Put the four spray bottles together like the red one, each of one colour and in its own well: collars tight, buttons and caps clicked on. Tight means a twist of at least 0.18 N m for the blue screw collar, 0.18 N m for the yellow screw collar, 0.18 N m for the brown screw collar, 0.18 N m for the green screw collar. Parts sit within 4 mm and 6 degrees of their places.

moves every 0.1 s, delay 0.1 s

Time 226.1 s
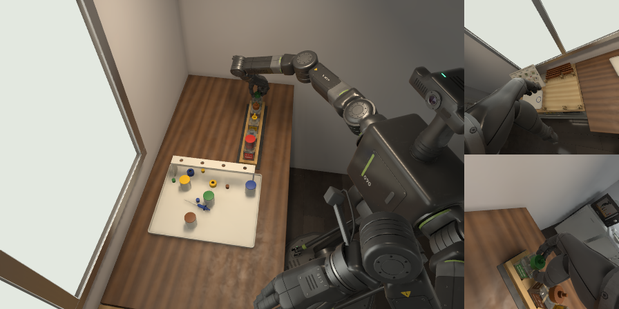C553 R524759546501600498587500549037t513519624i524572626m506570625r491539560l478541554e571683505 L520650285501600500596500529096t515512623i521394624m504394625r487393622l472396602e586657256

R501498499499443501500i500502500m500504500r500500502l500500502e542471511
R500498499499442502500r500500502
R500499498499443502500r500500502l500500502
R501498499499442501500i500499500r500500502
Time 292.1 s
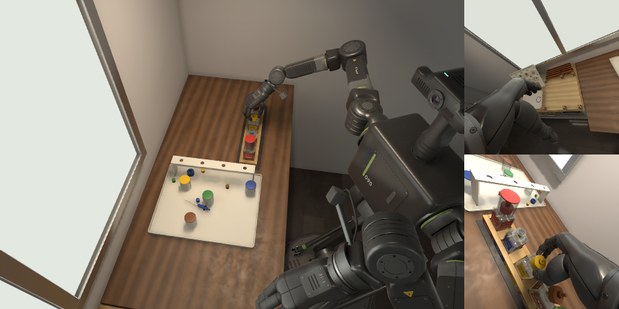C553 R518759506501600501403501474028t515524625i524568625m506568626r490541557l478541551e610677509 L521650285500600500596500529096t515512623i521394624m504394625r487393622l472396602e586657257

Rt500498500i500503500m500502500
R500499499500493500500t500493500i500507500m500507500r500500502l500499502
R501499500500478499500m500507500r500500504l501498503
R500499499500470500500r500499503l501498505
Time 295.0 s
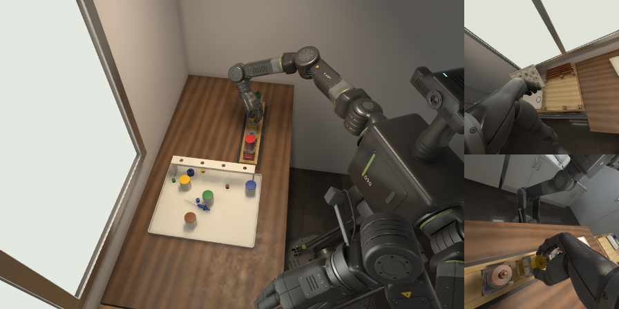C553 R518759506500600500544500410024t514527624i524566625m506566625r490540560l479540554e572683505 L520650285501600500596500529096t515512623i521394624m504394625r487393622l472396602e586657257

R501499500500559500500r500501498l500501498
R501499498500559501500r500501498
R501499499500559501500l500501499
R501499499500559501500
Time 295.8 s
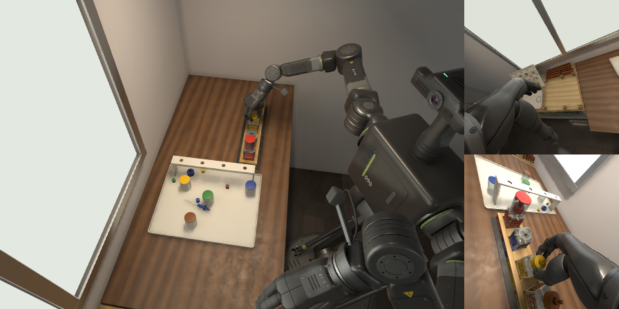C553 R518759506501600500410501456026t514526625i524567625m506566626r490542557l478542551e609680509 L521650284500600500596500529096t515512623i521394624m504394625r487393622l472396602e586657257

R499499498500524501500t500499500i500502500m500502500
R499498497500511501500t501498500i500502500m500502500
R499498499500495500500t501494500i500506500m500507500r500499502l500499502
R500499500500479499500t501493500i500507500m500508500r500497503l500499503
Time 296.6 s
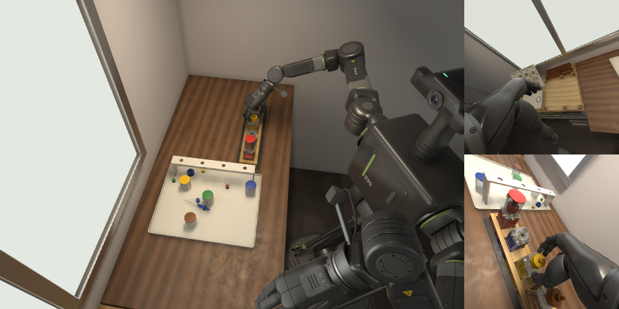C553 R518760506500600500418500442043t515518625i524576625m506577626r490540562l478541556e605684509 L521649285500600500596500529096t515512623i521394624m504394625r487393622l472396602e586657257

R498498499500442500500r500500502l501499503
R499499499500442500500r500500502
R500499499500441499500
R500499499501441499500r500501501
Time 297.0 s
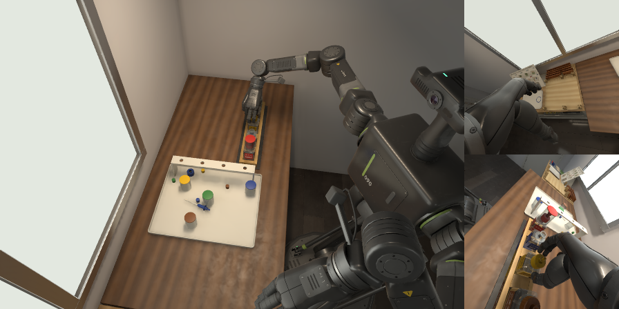C553 R518759506499600500487500401044t515517625i524576625m506577626r490540565l479539559e583685508 L520650285500600500596500529096t515512623i521394624m504394625r487393622l472396602e586657257

R500499499501441499500
R500499499501441499500t500504500i500497500m500496500
R501499499501442499500t500505500i500495500m500494500
R501500499501447499500t500505500
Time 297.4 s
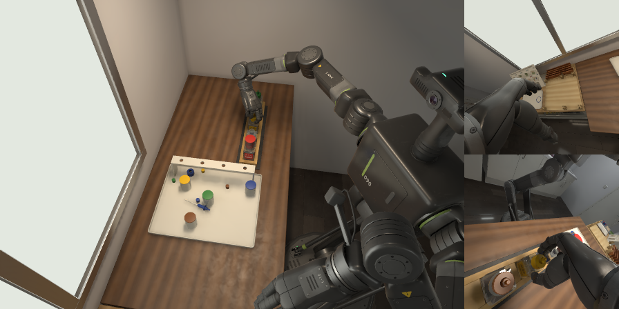C553 R518759506499600500565500424040t515519625i524574625m506574626r490540566l479539560e565683502 L520650284500600500596500529096t515512623i521394624m504394625r487393622l472396602e586657256

R501500499501466499500t500505500i500495500m501494500
R501500500501486499500t500504500i500495500m501494500
Rt500505500i500495500m500494500
Rt500505500i500495500m500500499
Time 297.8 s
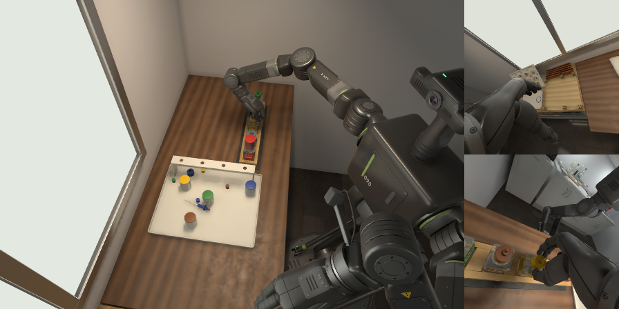C553 R518759506500600500590500456028t515524625i524568625m507567626r490541566l479539560e562683501 L520650284501600500596500529096t515512623i521394624m504394625r487393622l472396602e586657257

Rt500500499i500498500
Rt500506498i500498499m500495498l500500499
Rt501511497i499495498m500492498r500500497l500500497
Rt501508499i499497499m500494499
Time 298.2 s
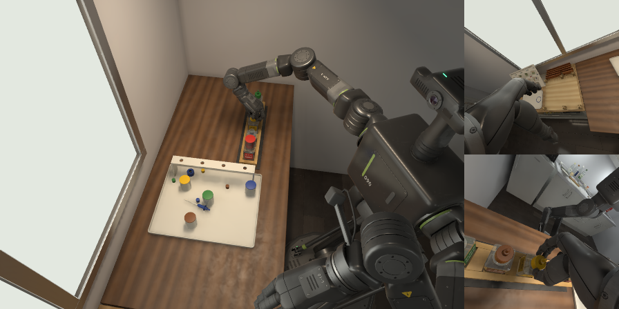C553 R518759506501600500590500456026t515525624i524566625m507567625r490541566l479539559e562683501 L520650285500600500596500529096t515512623i521394624m504394625r487393622l472396602e586657257

R501499499500504501500t501510498i499496499m500494499r500500497l501500497
R501499499500521501500t501512497r499500497l501501498
R501499499500537500500i500495499l501501498
R501499500500545500500m499493498r500500497l500500498
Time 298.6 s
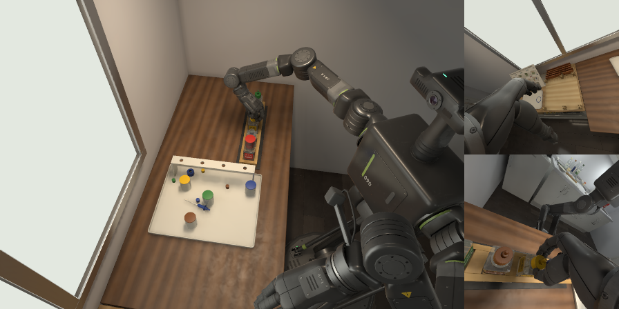C553 R518759506500600500580500440025t515526624i523566625m507566626r490540561l479540555e564683502 L520650284500600500596500529096t515512623i521394624m504394625r487393622l472396602e586657257

R501499500500547500500t501509498i499496499m499494498r500500498l500500499
R501499500500548501500t500502500i499499500m500498500r500500501l500500501
R501499499500543501500t500499500i499501500m501501500
R501499499500528501500t500498500i500501500m501502500
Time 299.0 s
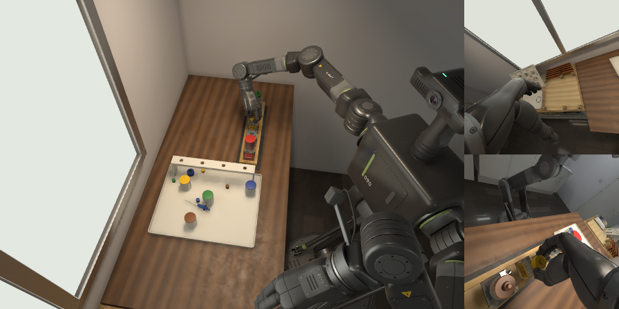C553 R518760506500600500525500403026t514526624i524567625m506567626r490540560l479540555e576683506 L520650285500600500596500529096t515512623i521394624m504394625r487393622l472396602e586657257

R500499499500506500500t501498500i500502500m500502500
R499499499500477500500t501498500i500503500m500502500
R499499499500454500500t500494500i500506500m500507500r500500501l501500501
R499499498500443500500t500494500i500507500m500507499r500500502l500500502
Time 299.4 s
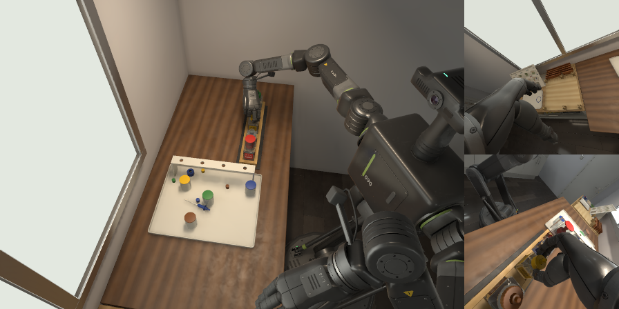C553 R518760506500600500532500405032t515523624i523570625m507570626r490540561l479540555e571683505 L521650285500600500596500529096t515512623i521394624m504394625r487393622l472396602e586657257

R500499498500441500500t500505500i500496500m499493499r500500505l500499504e470498487 Le501500500
R501498498500441499500t501506500i500495500m499494499r500500504
R501497499500447500500t501506500i500495500m500495500
R501499500501466499500t500504500i500495500m500495500
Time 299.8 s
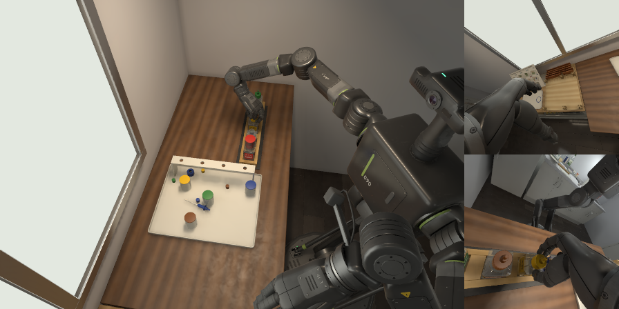C553 R518759506500600500591500459029t515525624i524569625m506568625r490540566l479539559e562683501 L520650284501600500596500529096t515512623i521394624m504394625r487393622l472396602e586657256

R501499500501486500500t500504500i500495500
Rt500501500i500499500m500499500
Rt500508498i500498499m500498499r500500499l500500499
Rt501514496i499495498m500496497r500500497l501500497
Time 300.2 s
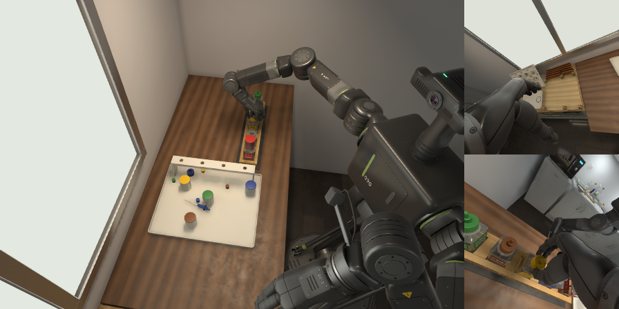C553 R518759506500600500598500479027t515525625i524567626m506567626r490540566l479539560e562683501 L520650285500600500596500529096t515512623i521394624m504394625r487393622l472396602e586657257

Rt501516496i499493498m500493497
Rt500514496i499492498r500500497l501501497
Rt500510498i499493499m500494499r500500497l501500497
R501498499500502500500t500512497i499492498m500493498r500500497l500500498
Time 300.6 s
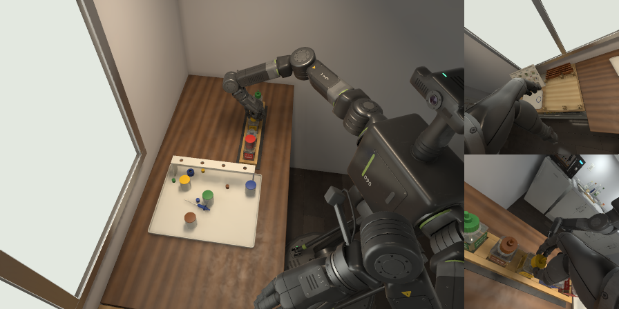C553 R518760506500600500598500479024t516528624i524567625m506567625r490540562l479539556e562683501 L520650285500600500596500529096t515512623i521394624m504394625r487393622l472396602e586657256

R501499499500508500500t501516495i499491497m500491497r500500497l500500498
R501499500500516500500t501517495i499491497r500500497l500500498
R500499499500524500500t501518495i498491498m500491497l500501498
R501499499500529500500t502518495r500501498
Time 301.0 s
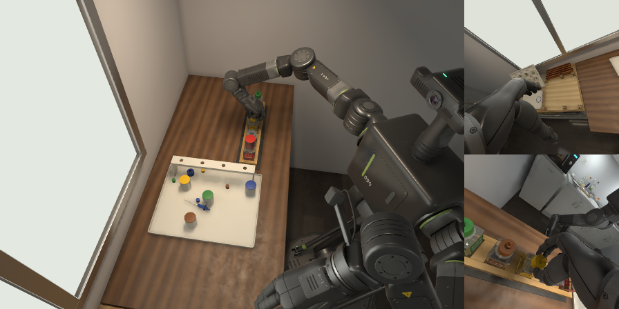C553 R518760506500600500593500464024t514527624i524566625m506566625r490540559l479539553e562683501 L520650284500600500596500529096t515512623i521394624m504394625r487393622l472396602e586657256

R501499500500530500500t503518495l500501499
R501498500500530500500t503519494i499490497m499490496l500501499
R500498500500531501500t504522494i499489497m499488496r499501499
R501499499500531501500t503518495i499491498m500490497l500501499
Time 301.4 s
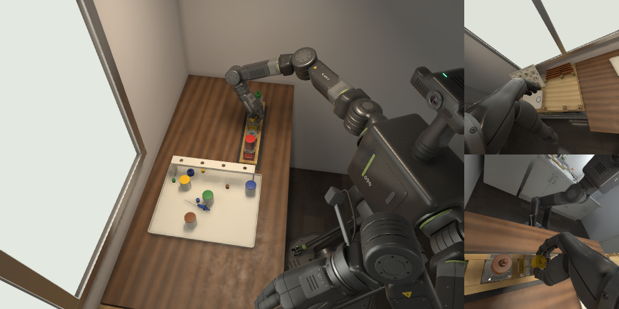C553 R518760506500600500569500428023t514528624i524566625m506566625r490541557l478541552e566683503 L520650285500600500596500529096t515512623i521394624m504394625r487393622l472396602e586657256

R501499499500530500500r500501499
R501499499500530500500t503520494i498489497m500489496r500501499
R500499500500530501500t503518495i498490497m499490496
R501498500500530501500t504519494r500501499
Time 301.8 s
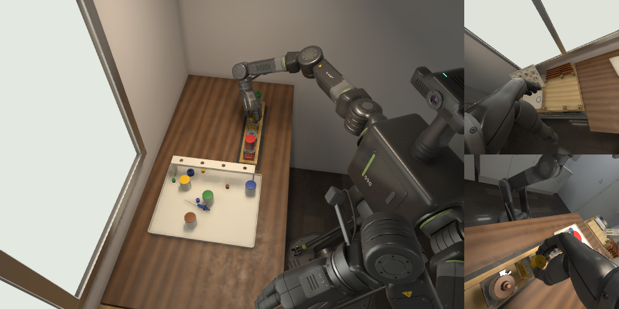C553 R518760506501600500532500405023t515528624i525566626m507566626r490542556l478542551e574683506 L520650285500600500596500529096t515512623i521394624m504394625r487393622l472396602e586657256

R501498499500530501500t504522493i498489496m499488495e528503507
R501499499500531500500t504524492i497487496m500488495
R500499499500531500500t503518495i498491498m500491497e531505506 Le498500501
R500498499500531501500
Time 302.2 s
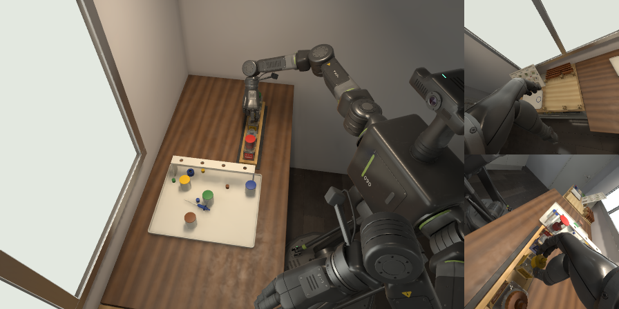C553 R518760506501600500488500401023t515528624i524566625m506566625r490543556l478542551e585684508 L520650285501600500596500529096t515512623i521394624m504394625r487393622l472396602e586657257

R500498499500530501500
R501499499500530500500t504521494i498489497m500489496
R500499499500530500500t506523492i498488496m500488495
R500499499500529501500t508526491i498487496m499486494
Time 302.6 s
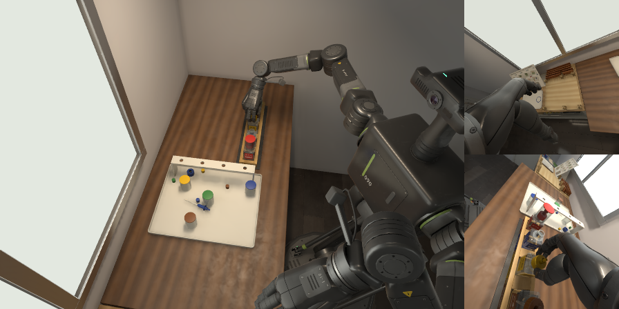C553 R518760506501600500448500415023t512528624i524565625m507566626r490543556l478542551e598684510 L520650285500600500596500529096t515512623i521394624m504394625r487393622l472396602e586657257

R500499499500489500500i498488496
Rt512526491
hold
hold
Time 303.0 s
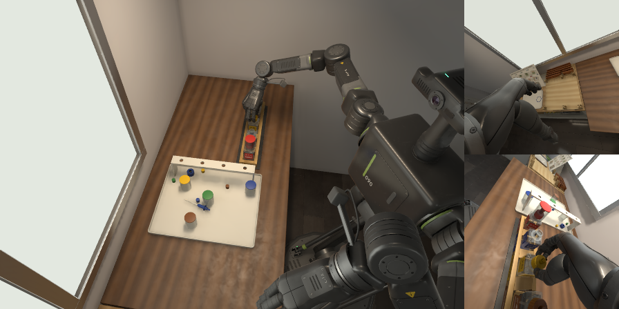C553 R518760506501600500451500413023t515528624i525565625m506566625r490543556l478542551e595684509 L520650285500600500596500529096t515512623i521394624m504394625r487393622l472396602e586657257

hold
R500498499500505500500t507530489i497485495m500486494
R500499499500509500500t507530488i496484495m500485494
R500499499500512500500t507531488
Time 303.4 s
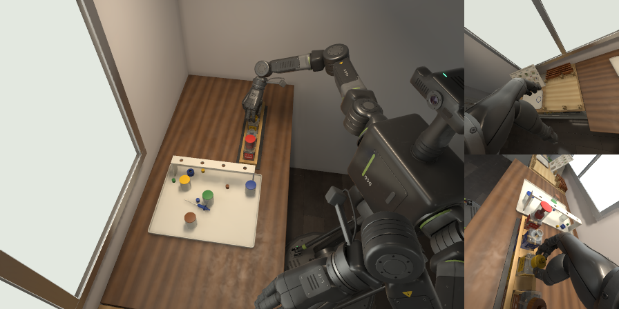C553 R518760506501600500448500415022t514528624i525565625m506566625r490543556l478542551e596684510 L520650285500600500596500529096t515512623i521394624m504394625r487393622l472396602e586657257

R500498499500511500500t509531488
R499498500501508500500
hold
hold
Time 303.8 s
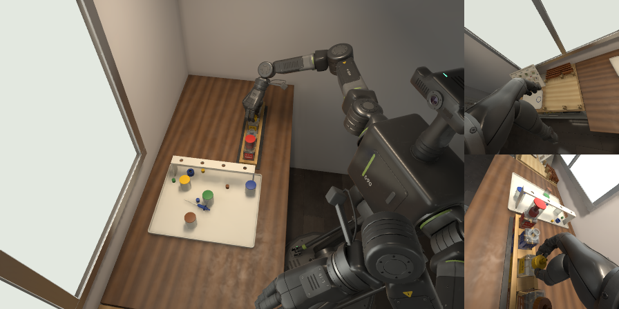C553 R518760506501600500438501421023t511528624i524565625m507566625r490543556l478542551e599684510 L521650285500600500596500529096t515512623i521394624m504394625r487393622l472396602e586657257

R499499499500501501500t513531488m499484493
hold
hold
R499499499500500500500t511524492i498489496m499488495
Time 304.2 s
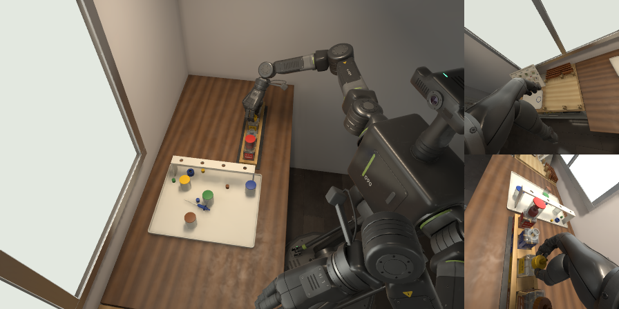C553 R518760506500600500438500421023t512528624i524565625m507566625r490543556l478542551e599684510 L521650285500600500596500529096t515512623i521394624m504394625r487393622l472396602e586657257

Rt504508498i499496499m500496498
Rt500499500i500501500m500501500
Rt500499500i500501500m500501500
Rt501499500i500502500m500502500
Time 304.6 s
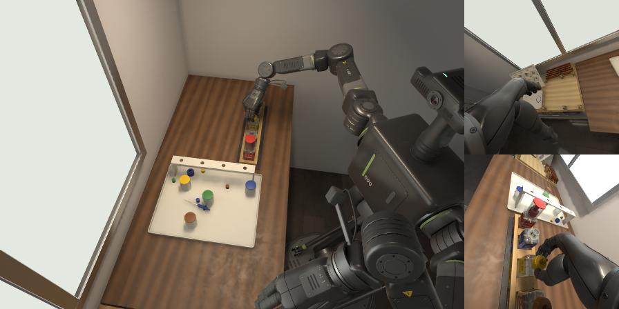C553 R518760506500600500439500421026t511526624i524566625m507568626r490543556l478542551e599684510 L520650285500600500596500529096t515512623i521394624m504394625r487393622l472396602e586657257

R501499500500501500500t501499500i499502500m500502500
Rt501495500i499505500m500505500r500499501l500499501
Rt502493500i499508500m500505500r500499502
Rt503495500i500505500r500499505l501498505
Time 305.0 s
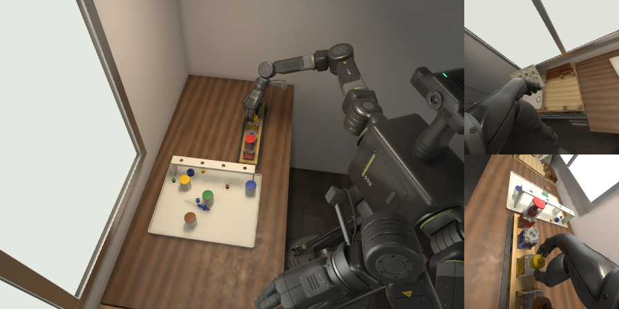C553 R518760506500600500438500422036t512521624i524572625m507572626r490542557l478541551e599684510 L520650285500600500596500529096t515512623i521394624m504394625r487393622l472396602e586657257

Rt503499500r500499504l501499504
Ri500499500r500499507
Rl500500502
Rr500499504
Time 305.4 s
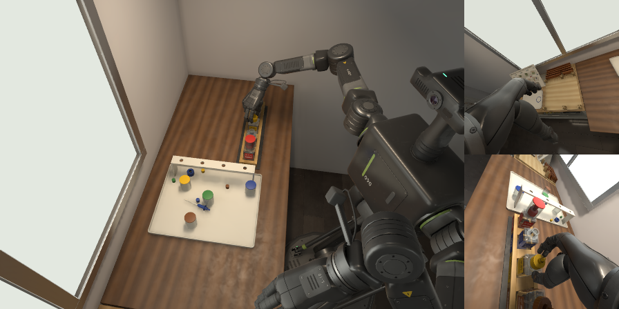C553 R518760506500600500438500422039t515520624i524574625m507574626r490540564l479540556e599684510 L520650285500600500596500529096t515512623i521394624m504394625r487393622l472396602e586657257

Rl500500502
R500498499l500500502
R500495498
R500490498l500500502
R500481499500501499500
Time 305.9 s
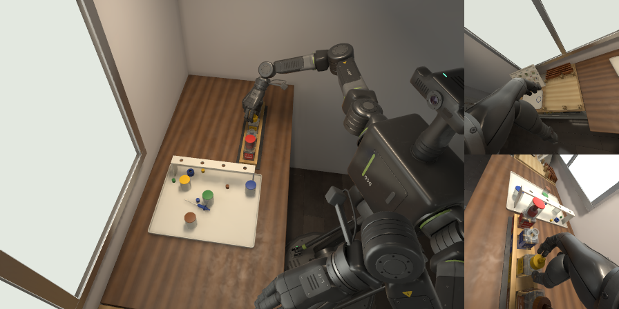C553 R518759506500600500438500422039t515520624i524574625m507574626r490540566l478540558e600683510 L520650285500600500596500529096t515512623i521394624m504394625r487393622l472396602e586657257

R499474499
R500474499
R500480499
R500489499
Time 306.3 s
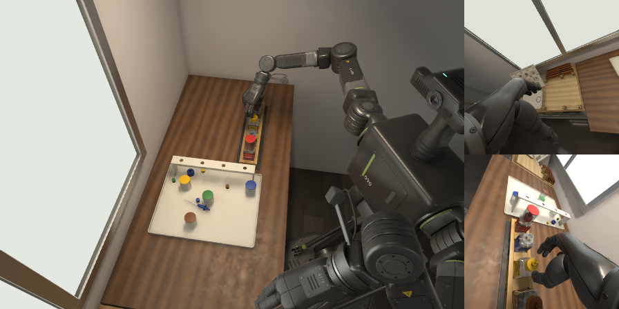C553 R518749506501600500437501422039t515520624i524574625m507574626r490540566l478540560e602682510 L520650285500600500596500529096t515512623i521394624m504394625r487393622l472396602e586657257

hold
hold
hold
hold
hold
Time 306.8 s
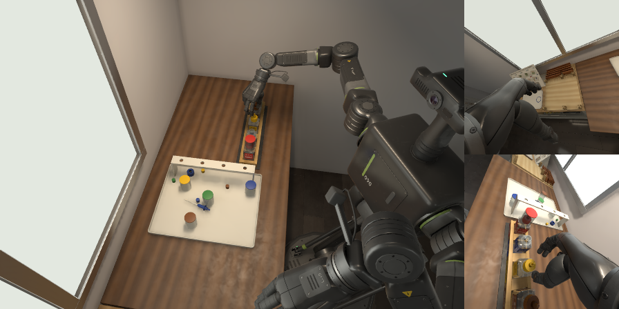C553 R518748506501600500437501422039t515520624i524574625m507574626r490540566l478540560e602682510 L520650285500600500596500529096t515512623i521394624m504394625r487393622l472396602e586657257

R499498498
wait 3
Rt500499500i500502500m500499499
Rt500492502i499510502m499490495
Rt500481501i496520501m498478480
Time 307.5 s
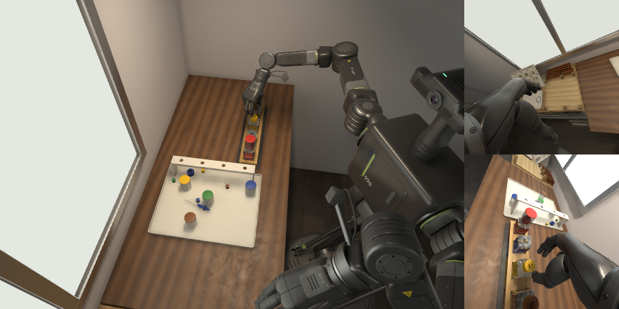C553 R518748506501600500437501422042t515517625i523577626m506570624r490540566l478540560e602682510 L520650285500600500596500529096t515512623i521394624m504394625r487393622l472396602e586657257

Rt500474499i493526498m499473461
Rt500477497i494521496m501482458
Ri496511497
hold
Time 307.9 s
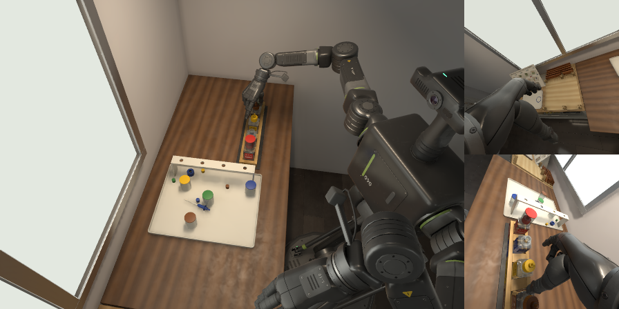C553 R518748506501600500437501422069t515490623i516605624m506543577r490540566l478540560e602682510 L520650285500600500596500529096t515512623i521394624m504394625r487393622l472396602e586657257

Rm500500497
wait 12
R499499499t501502501i500498501
R496497496500502500500t500511502i499488502
R491496491499505499500t500516502i499482502
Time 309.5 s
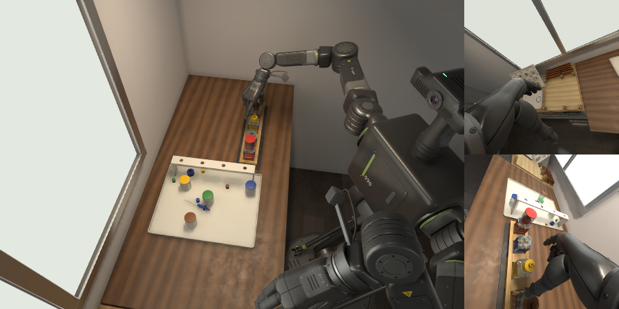C553 R517748506501600500437501422070t515489623i515604624m506543574r490540566l478540560e602682510 L520650285500600500596500529096t515512623i521394624m504394625r487393622l472396602e586657257

R482497481498511498500t500513500
R472501473497516497500t500509499i500490499
R465508467496520496500t500509500i500490500
R462513464495522496500t500512500i500489500
